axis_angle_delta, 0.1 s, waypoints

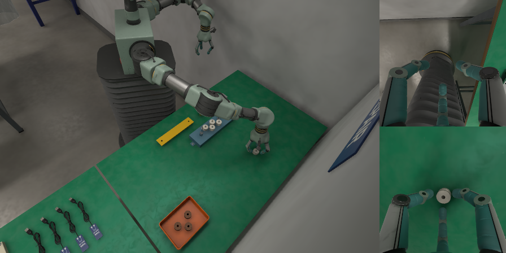R 559 -589 833, 10 -18 -98, -50 84 -21, 44, tips 0 -30 146, 26 15 146, -26 15 146. L 441 137 949, 0 0 -100, 86 -52 0, 61, tips 0 38 146, 33 -19 146, -33 -19 147. Base. Camera 46 -1039 1787, 16 56 -81, 97 -22 4

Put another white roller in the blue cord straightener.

right position: 0.0 0.0 -1.3; rotation: -0.33 -0.80 -0.50 0.1; gripper: 3.7; thumb: 0.0 0.5 0.0; index: -0.4 -0.3 0.0; middle: 0.4 -0.2 0.0
left position: 0.0 0.1 0.0; rotation: -0.09 -0.16 0.98 0.1; gripper: 6.1; thumb: 0.0 0.1 0.0; index: 0.1 0.0 0.0; middle: 0.0 -0.1 0.0
base: 0.0 0.0 0.1
